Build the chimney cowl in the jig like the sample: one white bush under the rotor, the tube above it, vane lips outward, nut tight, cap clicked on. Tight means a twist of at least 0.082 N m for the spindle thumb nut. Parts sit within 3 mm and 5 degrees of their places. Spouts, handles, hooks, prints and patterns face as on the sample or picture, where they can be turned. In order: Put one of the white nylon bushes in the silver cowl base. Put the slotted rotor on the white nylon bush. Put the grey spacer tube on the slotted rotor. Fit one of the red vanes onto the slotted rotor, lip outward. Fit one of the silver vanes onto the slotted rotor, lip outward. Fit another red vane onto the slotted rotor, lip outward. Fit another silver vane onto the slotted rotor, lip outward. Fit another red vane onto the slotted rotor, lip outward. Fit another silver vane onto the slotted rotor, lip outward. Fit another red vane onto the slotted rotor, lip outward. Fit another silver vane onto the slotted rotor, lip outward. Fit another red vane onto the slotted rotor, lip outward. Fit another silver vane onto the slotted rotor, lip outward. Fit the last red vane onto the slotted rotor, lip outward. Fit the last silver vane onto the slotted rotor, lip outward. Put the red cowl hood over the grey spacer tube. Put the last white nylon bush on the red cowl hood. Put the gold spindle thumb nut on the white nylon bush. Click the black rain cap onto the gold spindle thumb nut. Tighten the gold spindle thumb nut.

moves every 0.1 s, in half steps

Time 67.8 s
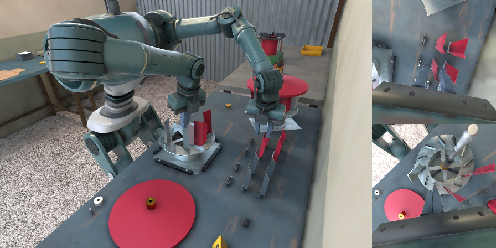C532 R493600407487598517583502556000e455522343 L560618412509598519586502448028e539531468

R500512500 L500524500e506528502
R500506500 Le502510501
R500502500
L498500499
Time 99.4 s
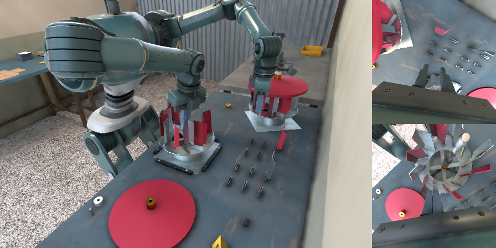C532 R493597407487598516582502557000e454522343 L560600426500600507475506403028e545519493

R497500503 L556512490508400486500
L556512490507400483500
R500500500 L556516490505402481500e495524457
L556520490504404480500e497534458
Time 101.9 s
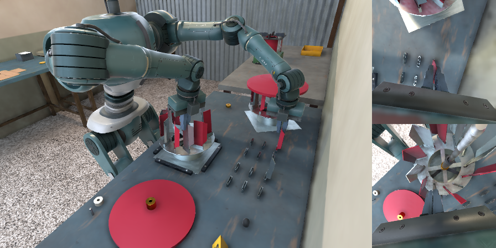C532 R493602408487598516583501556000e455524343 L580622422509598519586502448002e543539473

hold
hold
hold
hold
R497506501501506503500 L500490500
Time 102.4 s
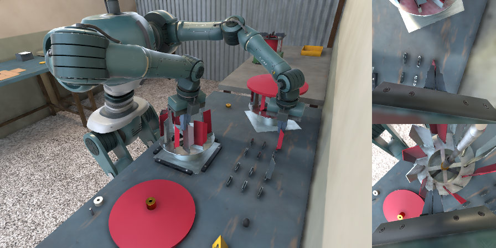C532 R493602408487598516583502556000e455524343 L580621422509598519586502448000e543539473

R491510501501514503500 L500476500500502500500
R480508503499532502500 L495456502499510502500
R469504507499548502500 L484444507500522506500
R465500512499554504500e480484492 L466454517498546510500
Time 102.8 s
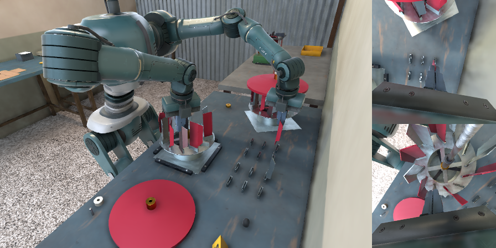C532 R488604409490598519595503531000e452524341 L578612423509598517578504438000e544532476

R469500514500554506500e483482495 L447470525496570516500e520468570
R479500511500540504500 L440482528495582517500e517478573
R486498508499526502513 L437486529496588516500
R494498504500512500500 L435486528495588513500
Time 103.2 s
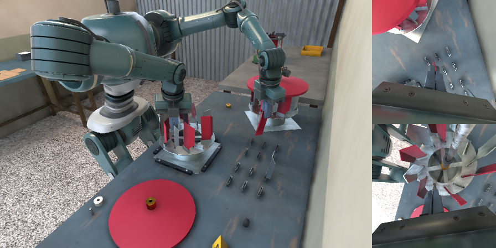C532 R484603411493597521600506505006e450521340 L565607429506599509526508404000e547526491

L435486528493588512500
L435486530492590510500
R500498500 L435486528493590508500
R500488500 L435486528491590507500
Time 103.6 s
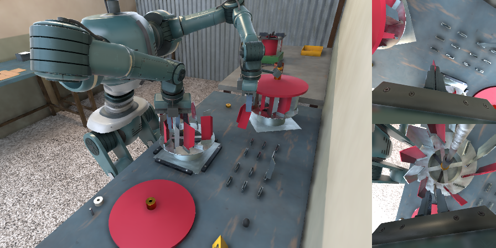C532 R484603411493597522600506505013e449521340 L550604436502600500459501409000e548524505

R501474498 L435486528492590505500e497496552
R503454493 L435486530490590503500e494494554
R505444481 L435486528489588500500e493498551
R513456456500502500500 L435486530487588499500e491500550
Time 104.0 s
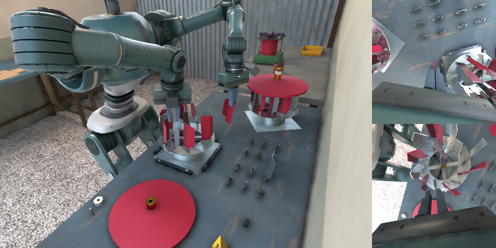C532 R485593408494597522600505505013e445518339 L536601442499600491411495456000e547524517

R525478437498506499518 L435486528486588497500
R558498439498512499500 L436486527487590495500
R593512455498520499500 L435488524488586493500
R612518471496524499500e560508523 L435492507488576493500
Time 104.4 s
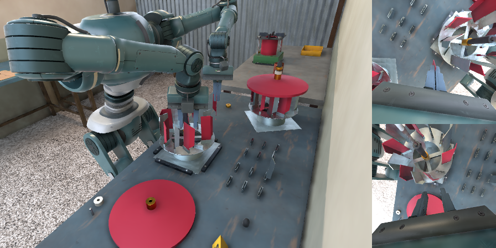C532 R500593396497598521600505493031e443520338 L522598448495598483402498520000e545525527

R620520478497526497500e567508531 L437494484488564493500
R621522481497528497500e572514537 L446500462493540495500
R623522482498528495500e572520541 L459504445496516499500
R625522482498526495500 L476506452
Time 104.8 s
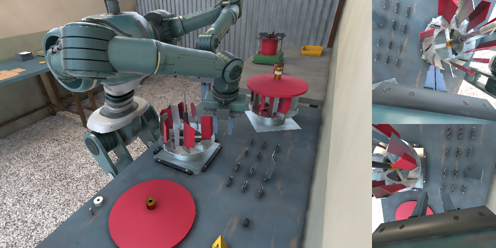C532 R527597391503598520596503473031e459523345 L511598439493598480411503545000e547524517

R622522483498526495500 L486504471
R622522483500528496500 L494500487
R621526483500528494500
R599538487500522496500 L500500500
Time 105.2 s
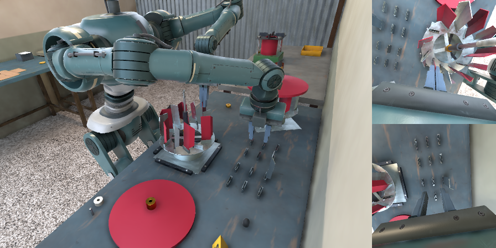C532 R552602388509598519589501455031e474531358 L510598436493598480410503544000e547524512

R574548492500516496500
R542544497500510496500
R517532500
R504520500
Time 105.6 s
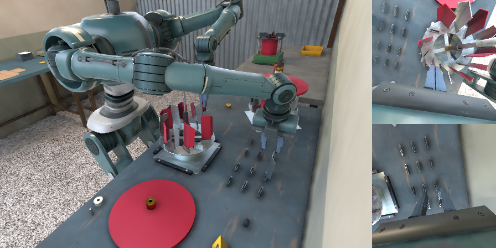C532 R560611387512598519586500449031e481540366 L510598436493598479410503544000e547524512

hold
hold
hold
R502510501 L500506500500502500500
R502520501 L502510501
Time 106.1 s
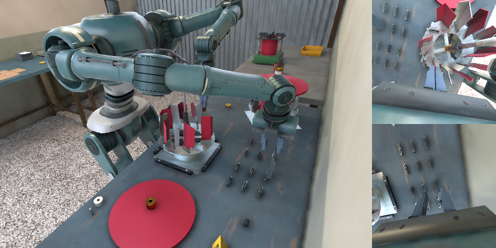C532 R560612387512598519586499449031e481541366 L510599436493598479410503544000e547524512

R499530502 L502512501
R499534502 L500514500
R499532502 L497514501
R500524500 L500512500
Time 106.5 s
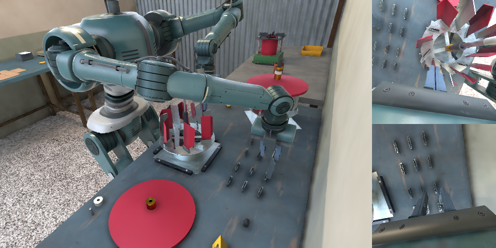C532 R560619387512598519586499449031e481545368 L510601436493598479411503545000e548526511

R501512498 L499508502
R500504500
L500500500
R500500500500500500469
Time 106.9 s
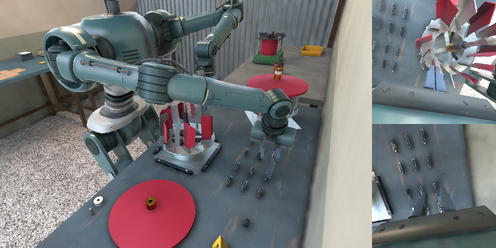C532 R560620387512598519586499449031e482546368 L510602437493598479411503545000e548526511

R500500500
hold
hold
hold
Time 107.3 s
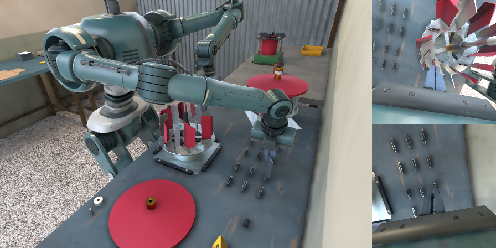C532 R560620387512598519586499449001e482546368 L510602436493598479411503545000e548526511

hold
hold
hold
R500496500 L501506498498506499500e499496497
R500490500 L503510493498514499500
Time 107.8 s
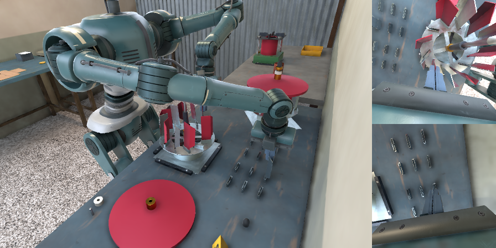C532 R560620387512598519586499449000e482546368 L510603436492598479411503546000e548526511

R500478500 L507506481499530497500
R498470499 L511502472499546497500
R494462500499496502500 L509502465497554497500
R486458503497490501500 L505502465497554497500
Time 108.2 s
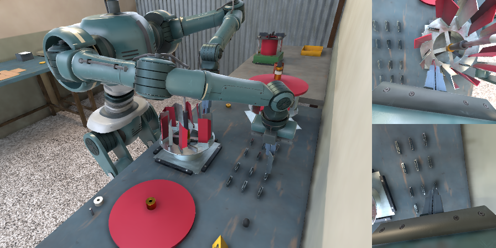C532 R560614387511598518587499450000e481542366 L512604431488597481429505571000e548528507

R468464505497482501500e480460473 L501500475497542497500
R450472506497472501500 L500498485498526499513
R436478509497464501500 L500498494500512500500
R427480510497460501500 L501500498
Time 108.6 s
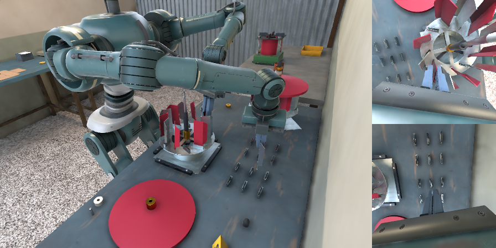C532 R549607388508598518595498469000e475534359 L512604427485597483447507585013e549529503

R425482510499458504500
R425482510499458504500 L500498500
R427482510499458502500 L499486502
R425482511499458502500 L501470503
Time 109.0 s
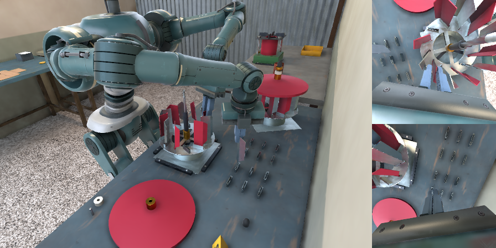C532 R533603390501598517600499500000e467529350 L512603427485597483447507585013e549528503

R425482511500458504500e465478475 L508452507
R425482510500458504500 L519444518500498500500e493474534
R425482510503458503500 L543462543502488501500e493482566
R427480512503458503500 L562490567505472504539e491498589
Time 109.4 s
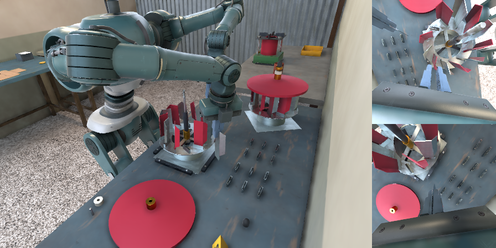C532 R516599392494598517595501532000e458525344 L517593432486597483443507582013e547524512

R431484516503464503500 L555522590510448506500
R439488519503470503500 L541542604516426508500
R445494526503476503500 L528548610518414509500
R455498532501486503500 L524546608516412508500
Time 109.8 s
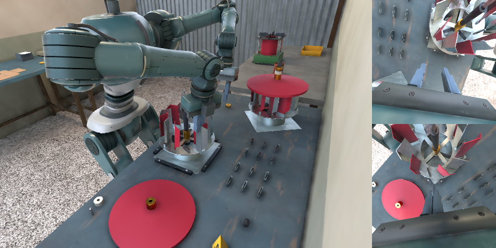C532 R502597397488598516584501554000e453524341 L527600453488598486411496544045e543528534

R462500537502492501500 L524544610517410507500e455528598
R469502540 L522538609515412506500e445528592
R475504535 L524532610515412506500
R480504529 L525532613514410503500
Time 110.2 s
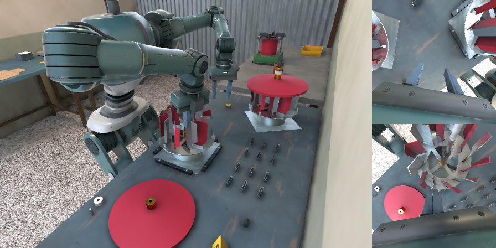C532 R495597405487598517582501557000e453523342 L532608477492599490403489477052e531535556

R488502521 L529532612514410501500
R491502512 L534536610514410501500
R496502505 L543546605513412499500
L552556598512414496500
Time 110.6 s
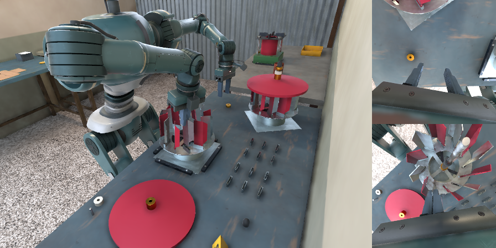C532 R493598408487598517583501556000e454523342 L540617501496600495440494420052e513544571

L552564582510426495500
L542564562508444495500
L526552534506468496500
L512536513503486499500
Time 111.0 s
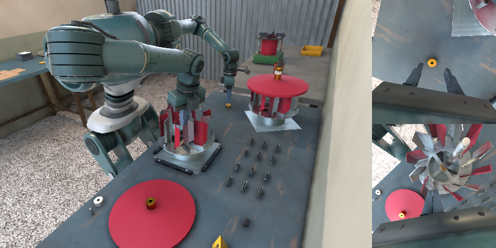C532 R493598408487598517582501557000e454523342 L549630515500600500479500402052e511545572

L503518503
hold
hold
hold
hold
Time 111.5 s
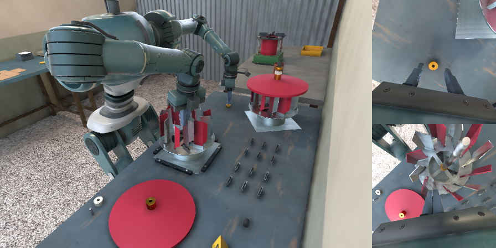C532 R493598408487598517582501557000e454523342 L549632515500600500481500402052e512545572

R500504500
R500510500499498502500
R500514500
R502514501
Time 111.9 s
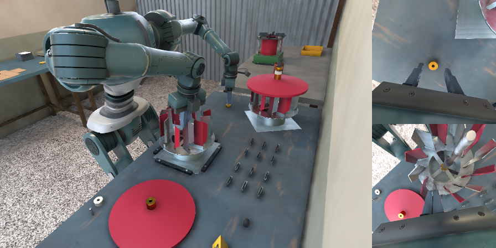C532 R493600408486598516582502557000e455524343 L549632515500600500481500402052e512545572

R500512500
R500510500
R500506500
hold
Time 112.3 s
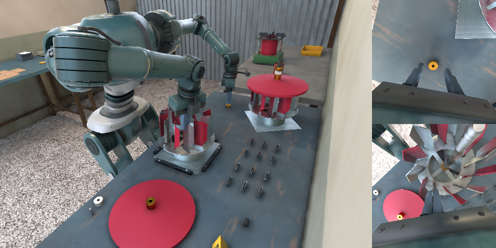C532 R493602408486598516582502557000e456525343 L549632515500600500481500402052e512545572

hold
R504506501497500503500
R506512502496500505513
R503510503498500506500e513498510
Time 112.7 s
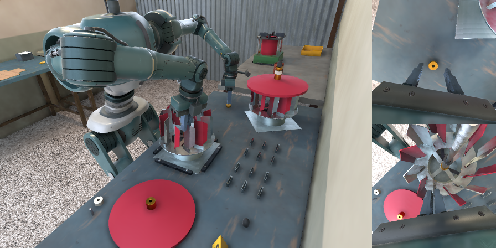C532 R494603408484598515582505557011e458526344 L549632515500600500481500402052e512545572

R500504500
hold
hold
hold
R500496500
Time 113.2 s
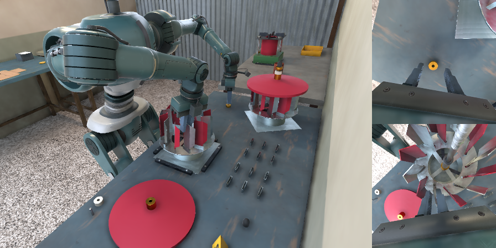C532 R494603408483597514582506557013e459525345 L549632515500600500481500402052e512545572

R502486501
R502474501
R506456496
R512446485
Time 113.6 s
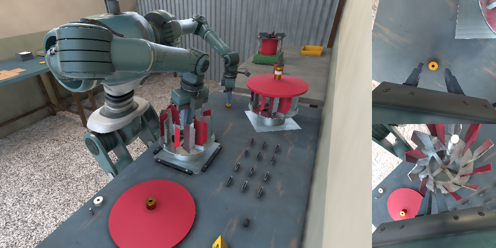C532 R495596408483598514582506557013e457523345 L549632515500600500481500402052e512545572

R520458459500502500500
R522482433503504499539
R498512418507512498500e440516461
R467534414511520500500e416528452
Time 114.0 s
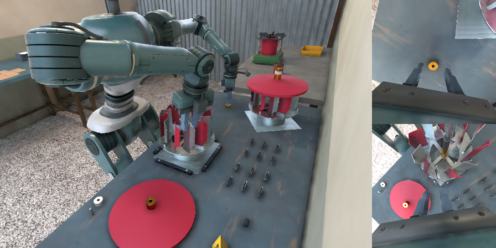C532 R496594393485597519586503552031e448523339 L549632515500600500481500402052e512545572

R445546414514524501500e397536451
R437552415514524501500
R435552419514524501500
R435552419514526501500
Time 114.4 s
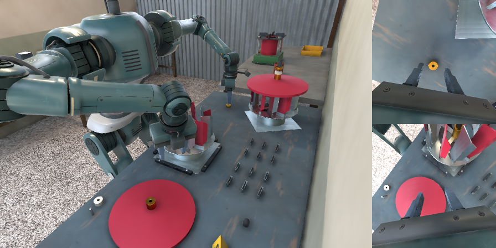C532 R483605374489594533594499535052e424532330 L549632515500600500481500402052e511545572

R436554417516526504500
R439552420516524504500
R450554435513518505500
R463554451509514504500
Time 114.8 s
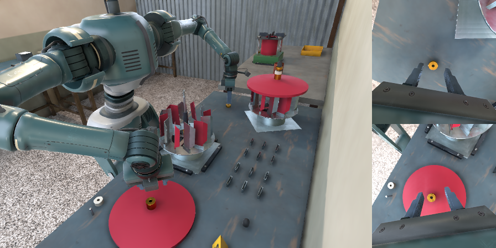C532 R471617358493589545598498519052e405540329 L549632515500600500481500402052e511545572

R479544472e490510503
R491532490500502500500e504502500
R499516497
hold
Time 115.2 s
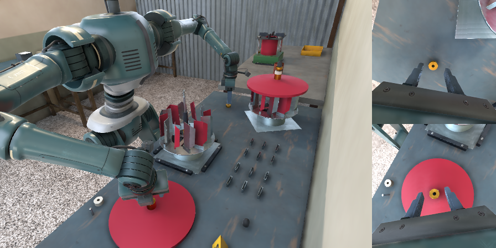C532 R469623356494589546599498516052e404541329 L549632515500600500481500402052e512545572

R502500501
hold
hold
hold
R497510501
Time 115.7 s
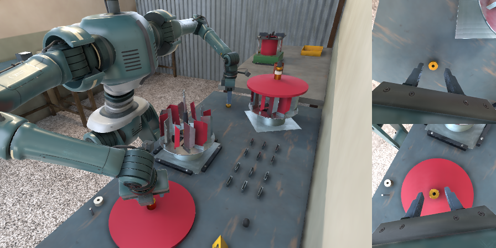C532 R469623356494589546599498517052e404541329 L549632515500600500481500402052e512545572

R497520503
R497528501
R499532502
R499530502
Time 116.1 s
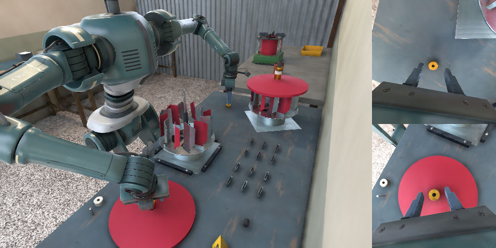C532 R468629356494589546599499517052e406543329 L549632515500600500481500402052e512545572

R500524500
R500512500
hold
hold
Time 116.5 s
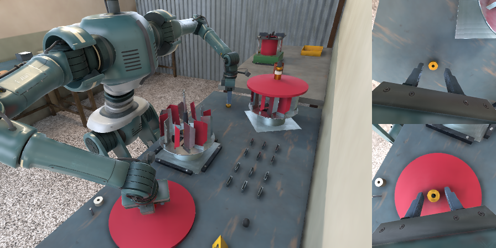C532 R468632356494589546599498517052e407544329 L549632515500600500481500402052e512545572

R500500500500500500460
R501500498502500501460
R500500500502500501460
R500500500500500500462
